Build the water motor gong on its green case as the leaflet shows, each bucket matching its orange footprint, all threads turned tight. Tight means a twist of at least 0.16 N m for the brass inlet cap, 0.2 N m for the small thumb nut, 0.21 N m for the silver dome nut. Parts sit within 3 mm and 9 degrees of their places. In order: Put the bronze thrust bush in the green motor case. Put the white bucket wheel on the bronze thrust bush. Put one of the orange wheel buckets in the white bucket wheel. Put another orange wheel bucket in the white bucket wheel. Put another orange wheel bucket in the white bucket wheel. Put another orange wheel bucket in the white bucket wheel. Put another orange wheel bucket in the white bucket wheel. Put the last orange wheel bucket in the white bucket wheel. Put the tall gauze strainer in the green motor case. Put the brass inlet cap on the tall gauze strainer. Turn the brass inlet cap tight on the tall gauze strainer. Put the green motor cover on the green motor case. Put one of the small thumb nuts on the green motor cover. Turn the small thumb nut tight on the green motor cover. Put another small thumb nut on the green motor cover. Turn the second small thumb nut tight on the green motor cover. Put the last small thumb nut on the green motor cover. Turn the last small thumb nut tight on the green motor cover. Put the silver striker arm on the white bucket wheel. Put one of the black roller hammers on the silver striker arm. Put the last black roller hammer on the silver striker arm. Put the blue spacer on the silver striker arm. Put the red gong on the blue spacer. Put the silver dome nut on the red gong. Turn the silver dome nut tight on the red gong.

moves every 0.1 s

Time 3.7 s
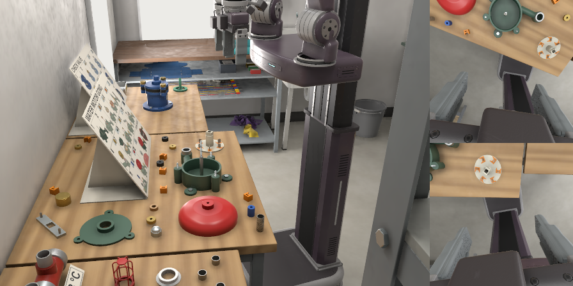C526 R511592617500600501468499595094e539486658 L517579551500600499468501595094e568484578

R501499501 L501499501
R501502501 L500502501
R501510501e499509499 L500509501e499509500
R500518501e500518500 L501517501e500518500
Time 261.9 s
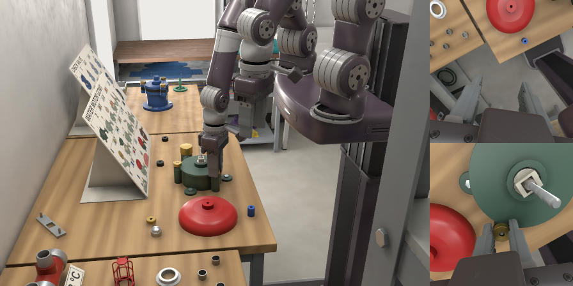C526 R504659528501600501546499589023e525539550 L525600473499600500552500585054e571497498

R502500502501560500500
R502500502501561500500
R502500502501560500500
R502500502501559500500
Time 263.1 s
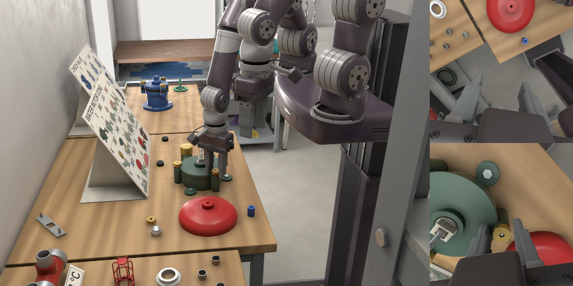C526 R504659528501600501585500447035e525539550 L525600473499600500552500585054e571497498

hold
hold
R501499500500496500500
R501499500500476500500
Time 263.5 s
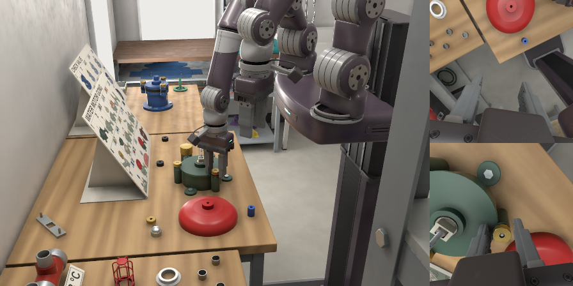C526 R505659528501600502588500452035e525539550 L525600473499600500552500585054e571497498

R500499501500454500500
R500499501500444500500
R500499501499442499500
R501499501499443499500
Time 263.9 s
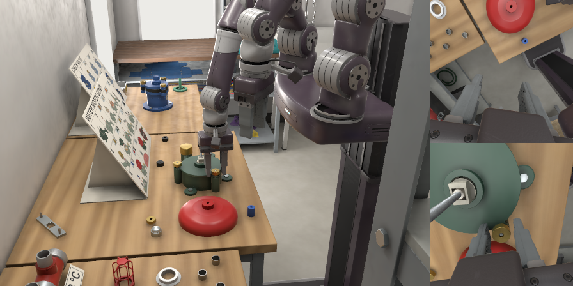C526 R504659528501600501595498532035e525539550 L525600473499600500552500585054e571497498

R501499501500443500500
R501499501500443500500
R501499501500443499500
R501499501499442499500
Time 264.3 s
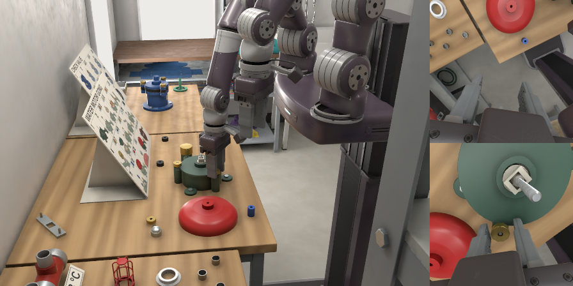C526 R505659528501600502538498592035e525539550 L525600473499600500552500585054e571497498

R500499501499442500500
R500500501500443500500
R501500501500443500500
R501499501500443500500
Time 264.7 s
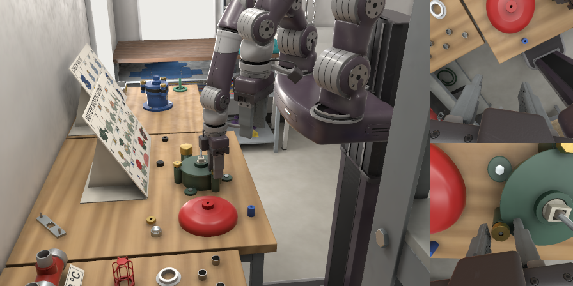C526 R504659528501600501455499589035e525539550 L525600473499600500552500585054e571497498

R501499501500442499500
R501499501500443499500
R500499501499443500500
R500499501499442500500
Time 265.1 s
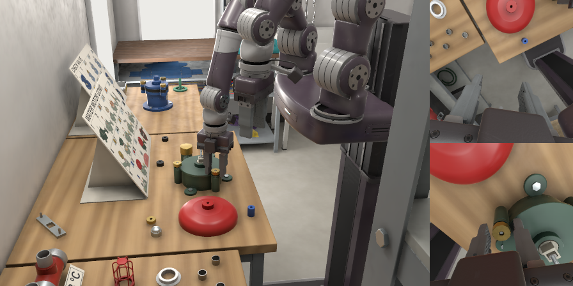C526 R504659528501600501403501525035e525539550 L525600473499600500552500585054e571497498

R501499501500442500500
R501499501500442500500
R501499501500443500500
R501500501500443500500
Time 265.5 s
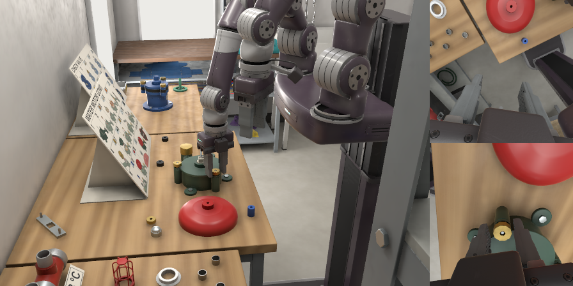C526 R504659528501600502418502443035e525539550 L525600473499600500552500585054e571497498

R501500501499446499500
R500499501499467499500
R500499501500488500500
hold
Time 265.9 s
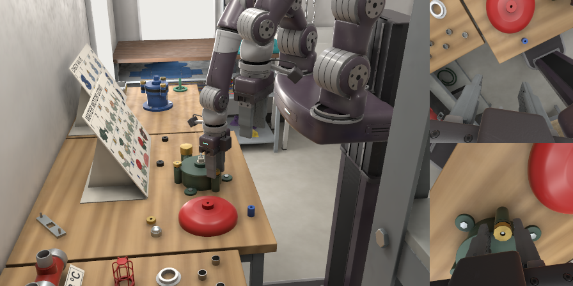C526 R504659528501600502448502415035e524539550 L525600473499600500552500585054e571497498

hold
R501499501500501500465
hold
hold
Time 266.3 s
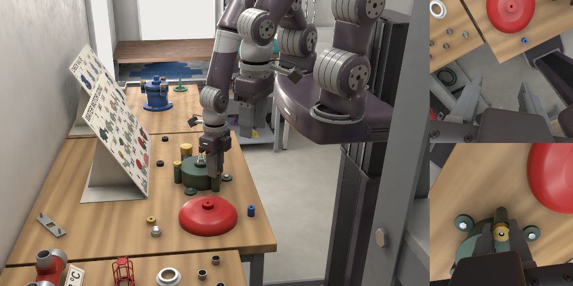C526 R504659528501600501447502415023e524539550 L525600473499600500552500585054e571497498

R502499502500500500500
R502499502500501500500
R502499502500509500500
R502499502500519500500
R502499502500535500500
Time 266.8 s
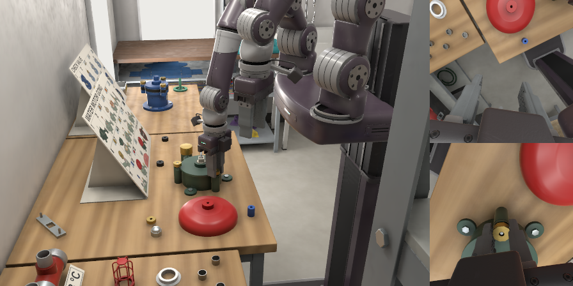C526 R504659528501600501431502427023e525539550 L525600473499600500552500585054e571497498

R502499502500549500500
R502499502501556501500
R502499502501558501500
R502499502500557500500
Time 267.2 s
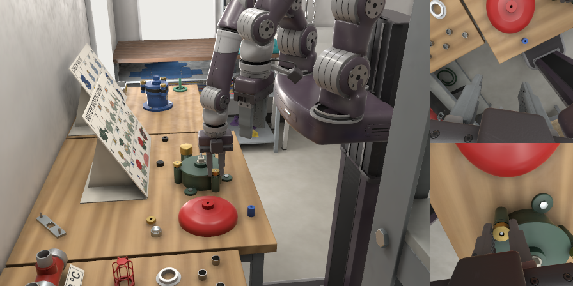C526 R504659528501600502400501500023e525539550 L525600473499600500552500585054e571497498

R501499502500558500500
R501499502500557500500
R501499502500558500500
R501499502500558500500
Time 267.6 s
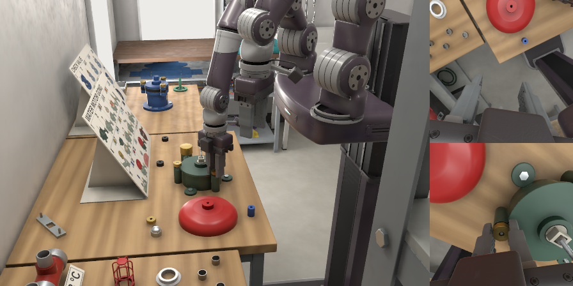C526 R504659528501600501433500575023e524539550 L525600473499600500552500585054e571497498

R501499502501559501500
R501499502501558501500
R501500502501558500500
R501500502501557500500
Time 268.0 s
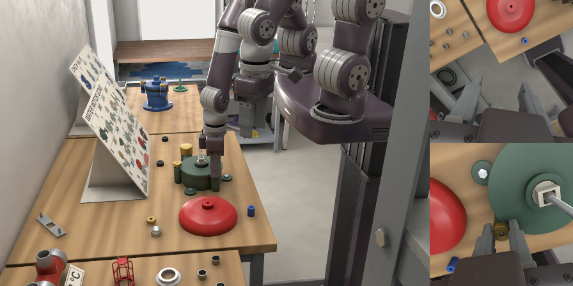C526 R504659528501600501512499599023e524539550 L525600473499600500552500585054e571497498

R501500502501558501500
R501500502501558501500
R501500503500555500500
R501500503500548500500
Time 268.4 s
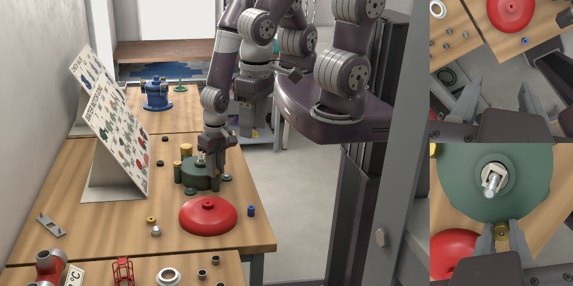C526 R504659528501600501580499560023e525539550 L525600473499600500552500585054e571497498

R501500503501538500500
R501500502501522500500
R502499502500509500500
hold
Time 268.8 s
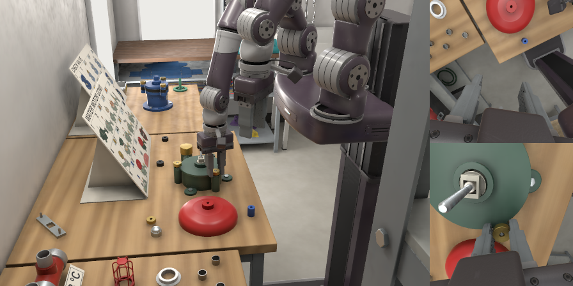C526 R504659528501600501593499538024e525539550 L525600473499600500552500585054e571497498

hold
R502499502500502500511 L501499501500500500486
hold
R501499501
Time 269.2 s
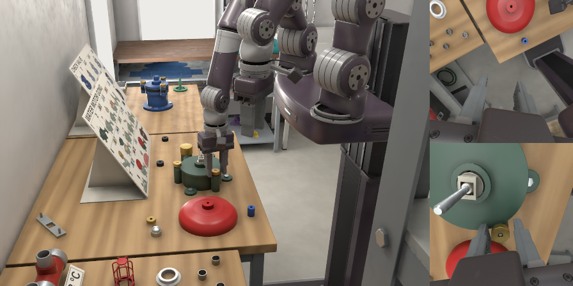C526 R505659528501600501593499536035e525539550 L525600473499600500552500585040e571497498

R500500501500500500500 L501499502
R500498501 L499500502
R503487504 L491505503500498500500
R506475510 L480513505500495500500
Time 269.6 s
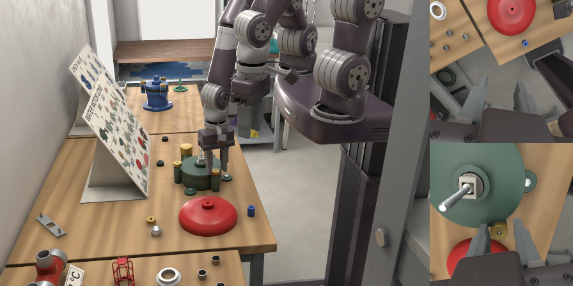C526 R505655529501600501593499537035e525537551 L522602473499600500550500587040e569498497

R512466522500501500500 L470524508500487500500
R517461534500502500500 L464532509499478500500
R519460543500504500500 L462535510499468500500
R519462549501505500500 L463535510500462501500
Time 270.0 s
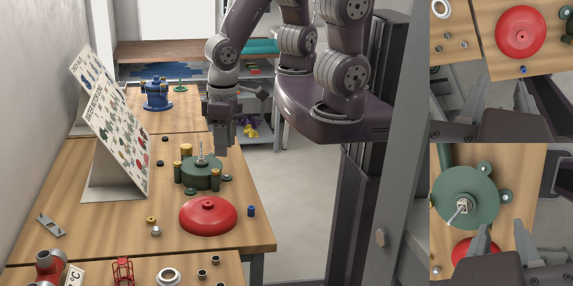C526 R512639544500600500595500533035e533521562 L506616476500600500515500599040e551504492

R517465552501505499500 L465534509500459501500
R515467554501506499500 L466534508500458501500
R512469556501506500500 L466535508500458501500
R509470557501506500500 L465535508500459501500
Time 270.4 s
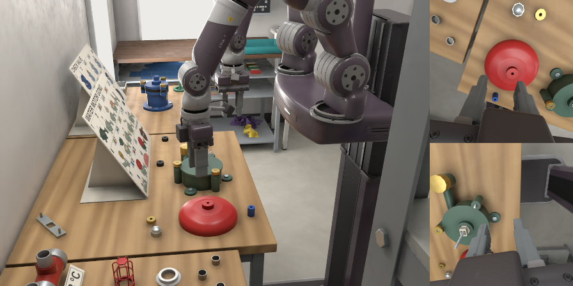C526 R517625567500600500597500524035e544508581 L491631479501600500456500590040e532516490

R506470559501506500500e526477535 L465535507499458501500e480519500
R504471559502506499500 L465534507499458501500
R501472560502506499500 L464537508500458501500
R497473559502505500500 L464537508500461501500
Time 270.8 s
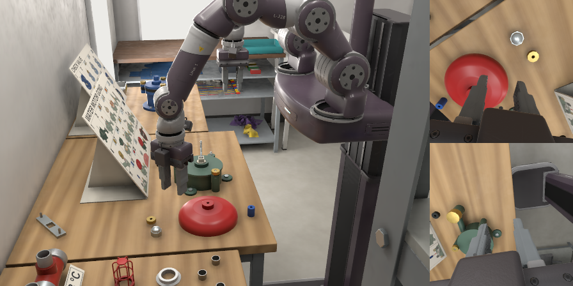C526 R517613591501600499599500516035e556500594 L476646482501600500413501549040e518532490

R493474559502505500500 L465535507500469501500
R490475559502505500500e506498505 L468533507500478502500e473537503
R489478555 L475527506500488502500
R488481548503502499500 L482519504500495501500
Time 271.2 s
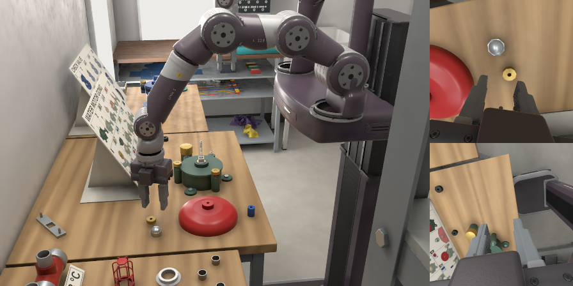C526 R512603614500600499599500510035e560498599 L463660485501600500403501523040e507548492

R489486536 L491509502500498501500
R492490525
R496494514
L501499499
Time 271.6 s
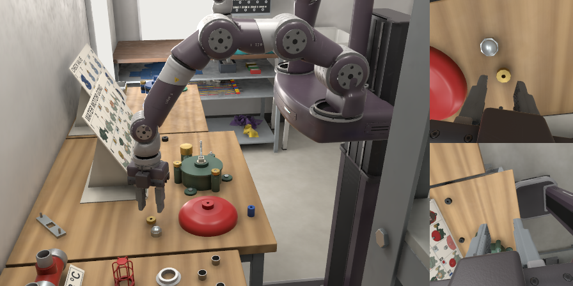C526 R509600623501600500600499509035e557498601 L461661485500600500402500522040e506551492

hold
hold
hold
hold
L501499501
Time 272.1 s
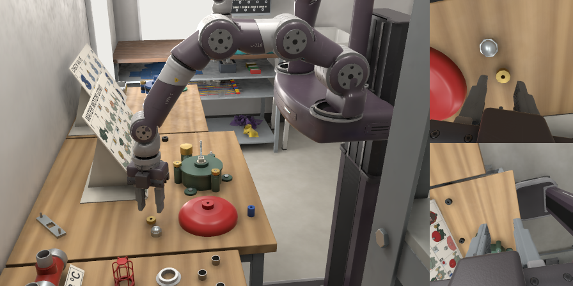C526 R509600623501600501600499509035e557498601 L461661485500600500402500522040e506551492

R501499499 L501498501
L501498501
hold
hold
Re505507498 L500506500500502500500
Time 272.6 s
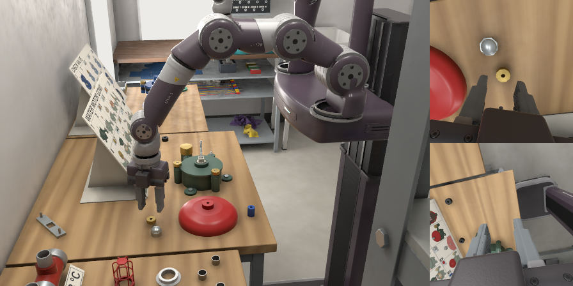C526 R509600622501600501600499509035e557498601 L461661485500600500402500522040e506551492

L499513500500503500500
L499517500500503500500
L499518500500502501500
L500518500
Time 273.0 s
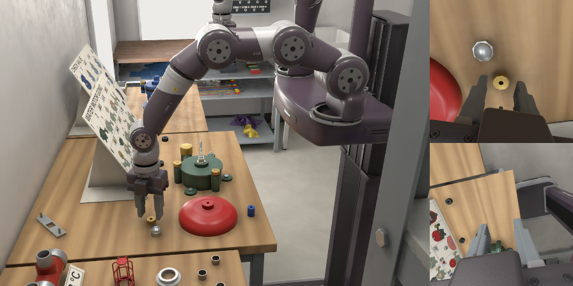C526 R509600622501600501600499509035e559500601 L461668485500600500403500526040e505557492

L501513500
L501506500
hold
hold
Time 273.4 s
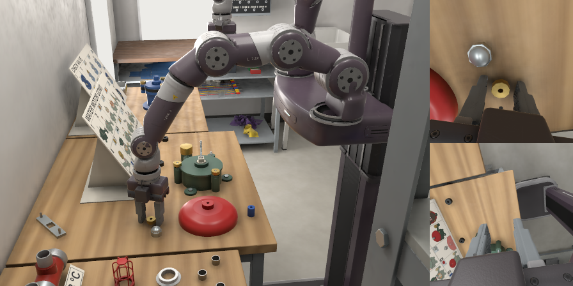C526 R509600622501600501600499509035e559500601 L460672485499600500403500526040e504560492

L501499500500500500460
hold
hold
hold
L502497500
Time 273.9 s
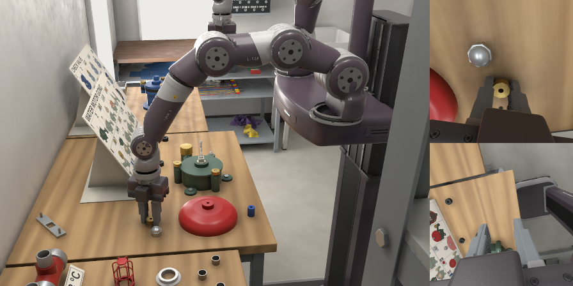C526 R509600622501600501600499509035e558500601 L460672485500600500403500526024e504560492

L507489500
L514479501500499500500
L527472504500497500500
L541470508500495500500
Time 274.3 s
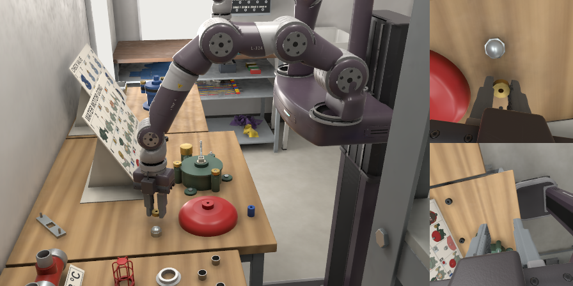C526 R509600622501600501600499509035e558500601 L466664486499600500403499524024e507551492

L549472513500492499500
L553474519500489499500
L552477525500487499500
L550480531500487499500
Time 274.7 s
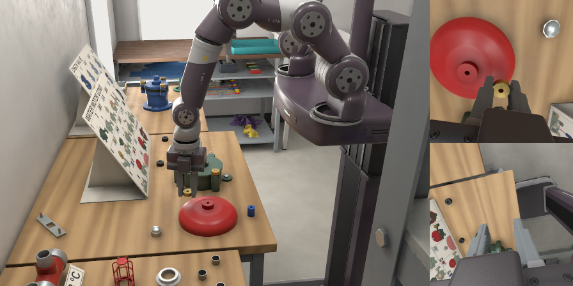C526 R509600622501600501600499509035e558500601 L487654494498600499400498509024e517533497

L546483538500487499500
L540485544501486499500
L532487551501486499500
L524489556501486499500
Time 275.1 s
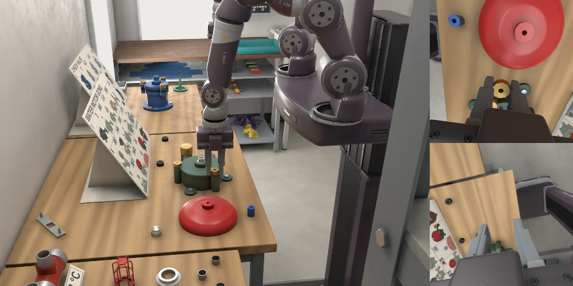C526 R509600623501600501600499509035e558500601 L504647513499600499401499489024e527524510

L514493559501486499500
L505496560501487500500
L497499561501488500500
L490503560501489500500
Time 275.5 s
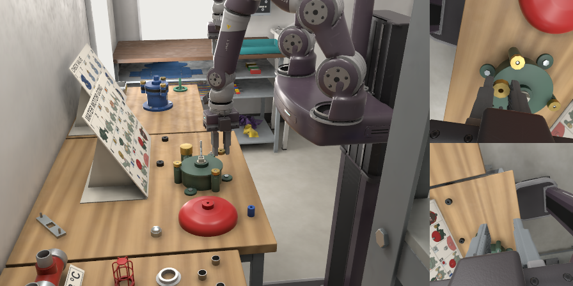C526 R509600623501600501600499509035e558500601 L506645538499600498404499471024e531524527

L487507552501492500500
L485510543502495500500
L488512530
L492512517501499501500
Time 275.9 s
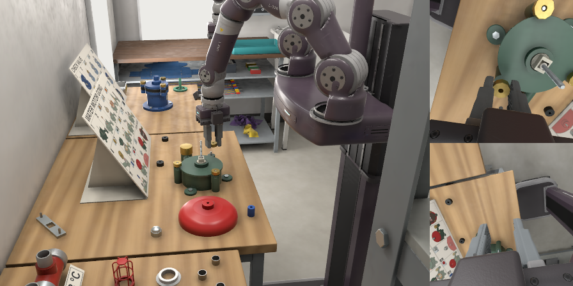C526 R509600623501600501600499509035e558500601 L500650556500600499407500463024e529532538

L496508508
hold
hold
hold
L501500499
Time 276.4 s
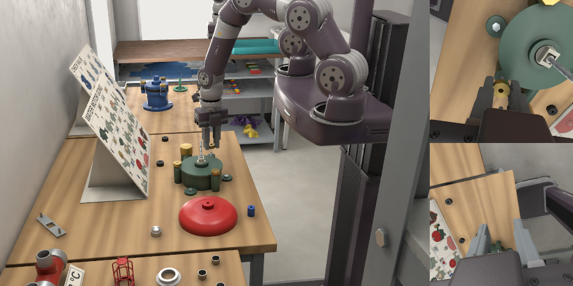C526 R509600623501600501600499509035e558500601 L499652559499600500407499462024e528534539

L500502499
L500506499
L500509499
L501510499
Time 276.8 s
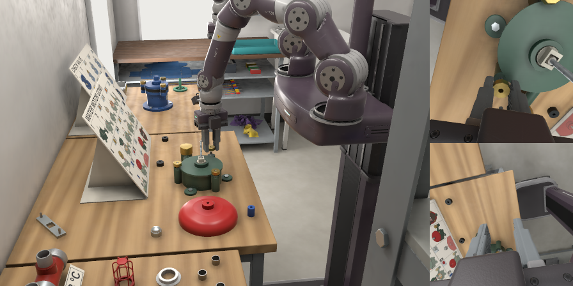C526 R509600623501600501600499509035e558500601 L499654559499600500407499462024e527536540

L501509498
L501506499
hold
hold
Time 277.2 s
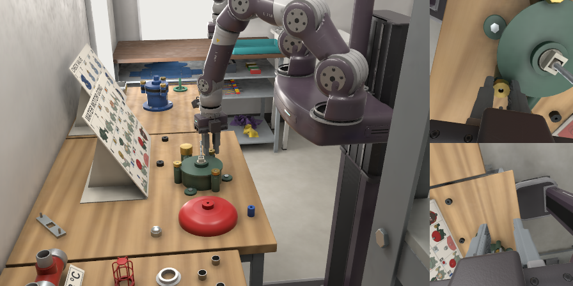C526 R509600623501600501600499509035e558500601 L499657558499600500407499462023e526538540

L501501499
L501501499500504500500
L501501499500524500500
L501501499500545500500
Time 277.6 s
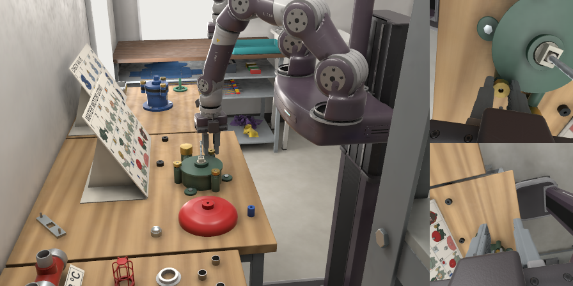C526 R509600623501600501600499509035e558500601 L499657558499600500401499485023e526538540

L501501499500555500500
L501501499500558500500
L501501499500558500500
L501501499500557500500
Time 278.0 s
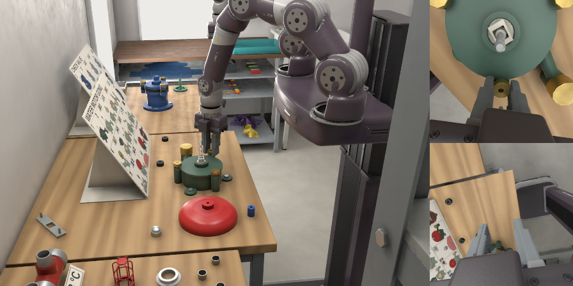C526 R509600623501600501600499509035e558500601 L499657558499600500423499564023e526538540

L501501499500558500500
L501501499500558500500
L501501499499558500500
L501500499499558500500
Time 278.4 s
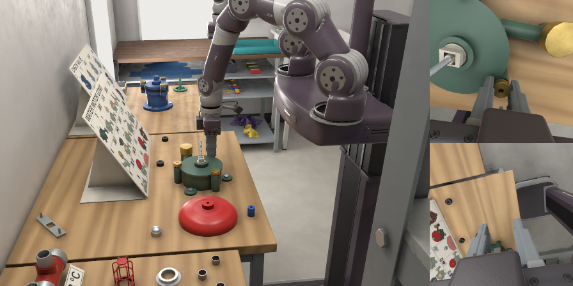C526 R509600623501600501600499509035e558500601 L499657558499600500498500600023e526538540

L501500499499557500500
L501500499499558500500
L501500499499558500500
L501500499499557500500
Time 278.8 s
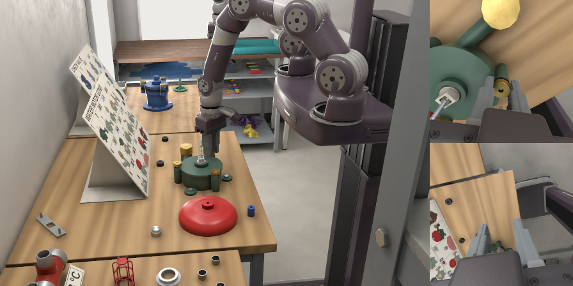C526 R509600623501600501600499509035e558500601 L499657558499600500574500567023e526538540

L501500499499558501500
L501500499499557501500
L501500499499558500500
L501500499500558500500
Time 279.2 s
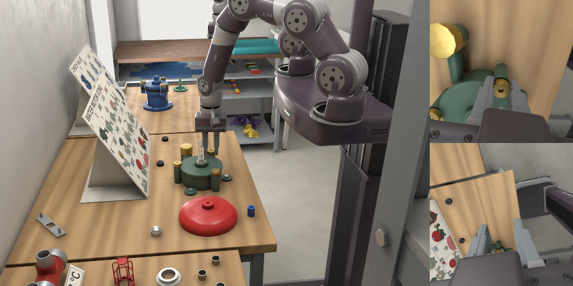C526 R509600623501600501600499509035e558500601 L499657558499600500599501488023e526538540

L501500499500557501500
L501500499499557501500
L501500499500557500500
L501500499500557500500
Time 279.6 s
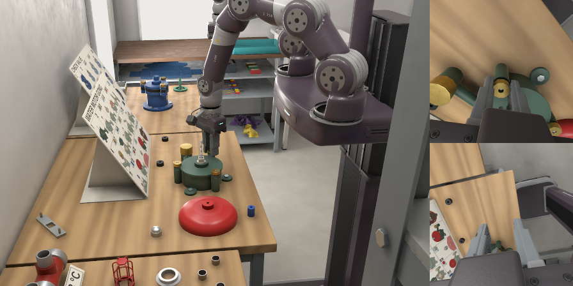C526 R509600623501600501600499509035e558500601 L499657558499600500556501417023e526538540

L501500499500557501500
L501500499500557500500
L501500499499557500500
L501500499500554501500
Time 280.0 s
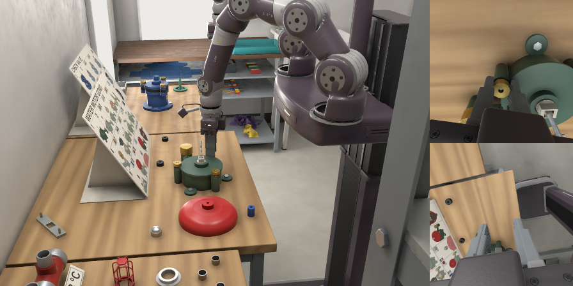C526 R509600623501600501600499509035e558500601 L499657558499600500476500403023e526538540

L501500499500534500500
L501500499500512500500
hold
hold
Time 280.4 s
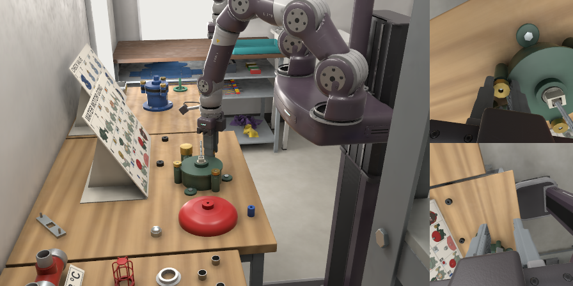C526 R509600623501600501600499509035e558500601 L499657558499600500457500410023e526538540

L501500499500500500512
hold
hold
hold
L501499499500496501500
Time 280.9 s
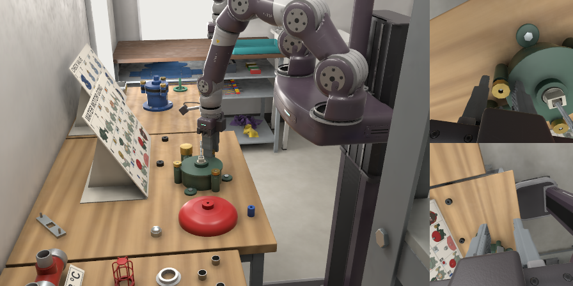C526 R509600623501600501600499509035e558500601 L499657558499600500457500410035e526538540

L501499499500476501500
L501499499500456500500
L501499499500445500500
L501499499500444500500
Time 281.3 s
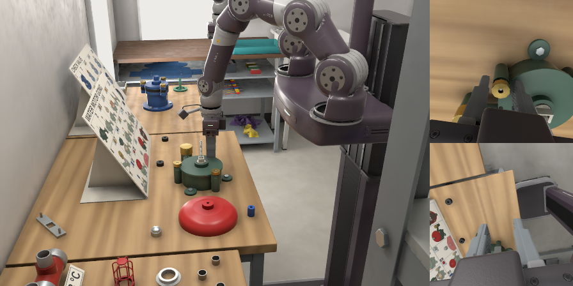C526 R509600623501600501600499509035e558500601 L499657558499600500510500400035e526538540

Re500501500 L501499500501443500500e497498502
L501499499501443500500
L501499499500443500500
L500499499500444500500
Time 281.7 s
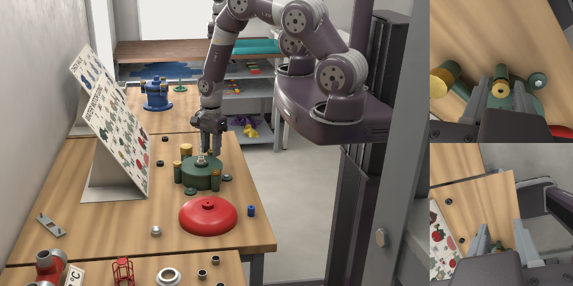C526 R509600623501600501600499509035e558500601 L499657558499600500581501442035e525538541

L501499499500444500500
L501499499500443500500
L501499499500444500500
L501499499500443500500
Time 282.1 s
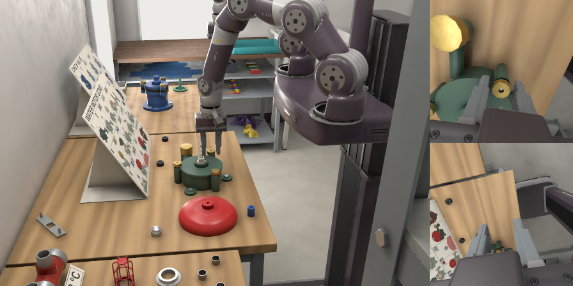C526 R509600623501600501600499509035e558500601 L499657558499600500598501522035e525538541

L501499499500443500500
L501500499501443501500
L501500499501443501500
L501499499500443500500
